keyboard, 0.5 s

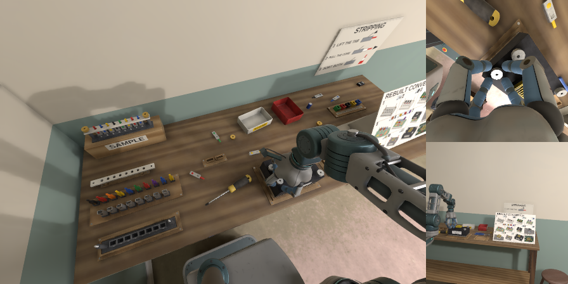R 242 591 208, 0 100 0, 94 0 33, 36, tips 0 -28 157, 27 0 157, 0 28 157, -27 0 157. Base. Head 70 58. Camera 696, 0 85 53, 100 0 0

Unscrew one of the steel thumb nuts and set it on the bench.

> f1 e63
